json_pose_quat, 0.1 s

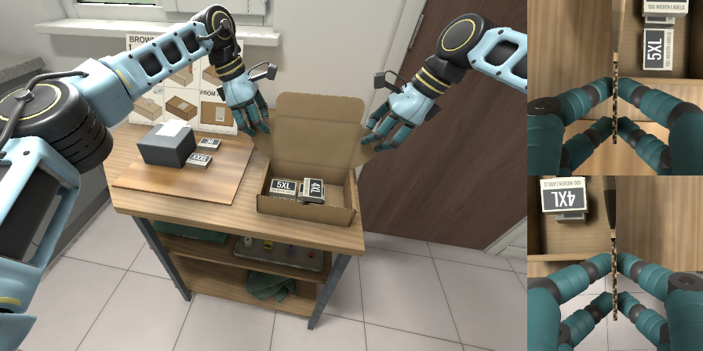R 613 -137 155, 2 39 -92, 100 -3 0, 0, tips 19 -7 130, 19 6 131, -19 7 131, -19 -7 131. L 613 125 156, 1 -39 -92, -100 -2 0, 0, tips 19 7 130, 19 -7 131, -19 -7 130, -19 7 130. Base. Head 11 43. Camera 137 17 459, 71 15 -68, 20 -98 0
{"right": {"position": [0.613, -0.137, 0.155], "rotation": [0.137, -0.704, -0.682, -0.144], "gripper": 0.000, "thumb": [0.019, -0.007, 0.130], "index": [0.019, 0.006, 0.131], "middle": [-0.019, 0.007, 0.131], "ring": [-0.019, -0.007, 0.131]}, "left": {"position": [0.613, 0.125, 0.156], "rotation": [0.141, 0.700, -0.685, 0.144], "gripper": 0.000, "thumb": [0.019, 0.007, 0.130], "index": [0.019, -0.007, 0.131], "middle": [-0.019, -0.007, 0.130], "ring": [-0.019, 0.007, 0.130]}, "base": [0.000, 0.000, 0.000], "head": [0.201, 0.749]}

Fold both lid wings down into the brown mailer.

{"right": {"position": [0.606, -0.136, 0.156], "rotation": [0.123, -0.764, -0.614, -0.155], "thumb": [0.019, 0.004, 0.125], "index": [0.019, -0.011, 0.121], "middle": [-0.019, -0.012, 0.120], "ring": [-0.019, 0.012, 0.120]}, "left": {"position": [0.606, 0.124, 0.156], "rotation": [0.127, 0.761, -0.617, 0.156], "thumb": [0.019, -0.005, 0.125], "index": [0.019, 0.011, 0.121], "middle": [-0.019, 0.011, 0.121], "ring": [-0.019, -0.011, 0.121]}}
